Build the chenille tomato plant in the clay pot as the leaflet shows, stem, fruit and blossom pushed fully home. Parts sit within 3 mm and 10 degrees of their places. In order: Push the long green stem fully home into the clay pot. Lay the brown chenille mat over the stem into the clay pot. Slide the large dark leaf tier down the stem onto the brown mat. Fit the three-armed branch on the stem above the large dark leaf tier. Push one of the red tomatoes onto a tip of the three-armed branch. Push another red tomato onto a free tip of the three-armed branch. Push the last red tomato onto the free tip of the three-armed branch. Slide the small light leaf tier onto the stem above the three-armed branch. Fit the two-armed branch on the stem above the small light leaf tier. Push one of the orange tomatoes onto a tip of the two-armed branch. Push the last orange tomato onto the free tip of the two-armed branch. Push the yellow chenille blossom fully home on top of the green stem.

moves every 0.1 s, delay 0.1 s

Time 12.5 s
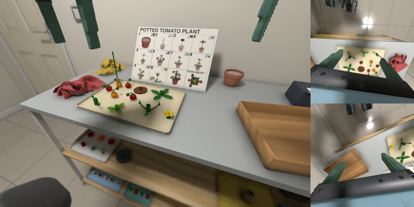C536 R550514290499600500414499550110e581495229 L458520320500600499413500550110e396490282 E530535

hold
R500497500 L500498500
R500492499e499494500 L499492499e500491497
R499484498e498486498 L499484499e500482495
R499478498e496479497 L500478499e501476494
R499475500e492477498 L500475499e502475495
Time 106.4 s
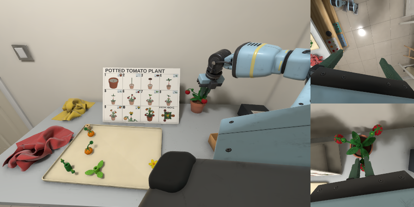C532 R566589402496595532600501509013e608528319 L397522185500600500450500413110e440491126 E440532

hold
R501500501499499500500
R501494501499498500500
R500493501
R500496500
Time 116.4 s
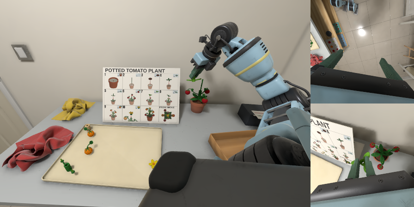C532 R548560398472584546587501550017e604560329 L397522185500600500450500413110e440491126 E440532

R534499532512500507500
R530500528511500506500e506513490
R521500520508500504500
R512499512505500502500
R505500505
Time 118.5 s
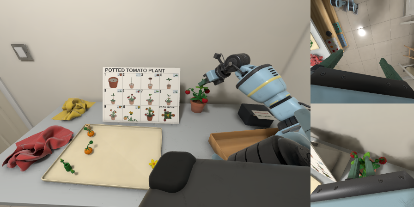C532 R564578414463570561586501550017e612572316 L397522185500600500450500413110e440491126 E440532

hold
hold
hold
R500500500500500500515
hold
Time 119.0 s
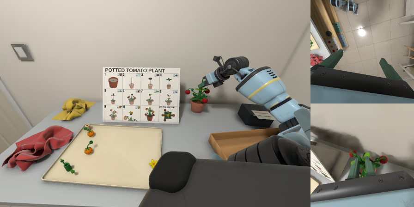C532 R564580414463570561586501551018e613572315 L397522185500600500450500413110e440491126 E440532

hold
hold
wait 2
R502496496
R503491491
R500486483e503502494
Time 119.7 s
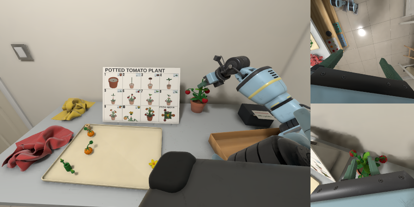C532 R565579413463570561586501551032e613572314 L397522185500600500450500413110e440491126 E440532

R493483475499500499500e503501494
R478489471496500498500e502497498
R463497470494500497500e499493505
R455501471493499496500e495488513
R454503471493499496500e493487516
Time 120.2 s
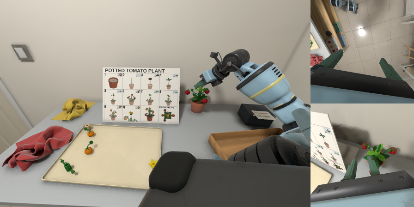C532 R553574398466575557586501551032e614572313 L397522185500600500450500413110e440491126 E440532

R454503470493499496500e490488519
R455503470493499496500e487487522
R455503470494500497500e485486523
R455504470495500497500e481487525
R455504471497499498500e479488525
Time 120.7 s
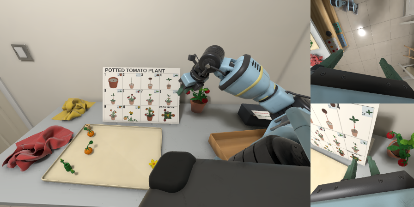C532 R531576383471583548586501551032e608565324 L397522185500600500450500413110e440491126 E440532

R454504471498499499503
R455505471497499499500
R455505471497499499500
R455506471498500499500
R455507471498500499500
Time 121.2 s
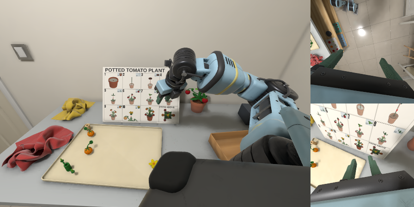C532 R505579366473586543585501552035e595556338 L397521185500600500450500413110e440491126 E440532

R454508472
R454508472500499501500
R455509473502499501500e452486517
R455509473502499501500e449485515
R455509473502500502500
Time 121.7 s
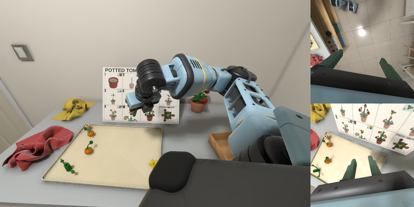C532 R482583352473587542585501552035e570549350 L397522185500600500450500413110e440491126 E440532

R455511473502500502500
R455511473502499502500
R455511473502499502500e442494499
R455512473504499502500
R455512473506499504500
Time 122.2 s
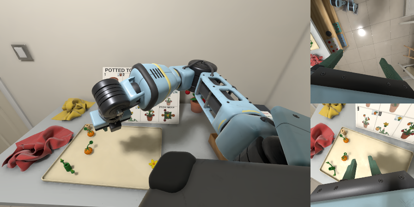C532 R458589337471584545585501553035e539544354 L397522185500600500450500413110e440491126 E440532

R455513473506500504500
R455512474506500504503e445503483
R455513474507499505500e446503478
R456513474507499505500
R461515477505499503500
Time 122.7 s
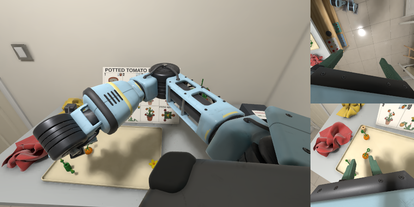C532 R431596321465575556585500553038e508544346 L397521185500600500450500413110e440490126 E440532

R468515482503499503500
R481516489502500502500
R492514495
R498508499
hold
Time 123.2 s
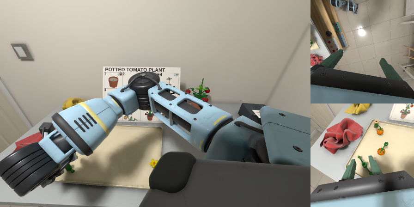C532 R420604314462572559585500553038e493550337 L397521185500600500450500413110e440490126 E440532

hold
hold
R500504500
R500509500500500500495
R500516500
R500520500
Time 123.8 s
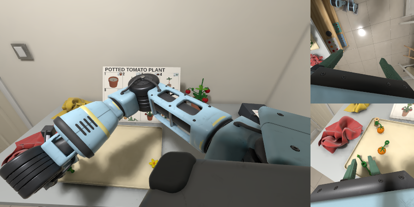C532 R420607314462571559585501553033e493551337 L397521185500600500450500413110e440490126 E440532

R500518500
R501512500
R501506500
R500502500
hold
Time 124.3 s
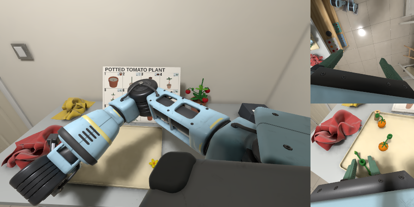C532 R420613314462571559585501553033e492556336 L397521185500600500450500413110e440490126 E440532

hold
R500500500500500500480
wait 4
R500500500500500500495
hold
hold
R500494500
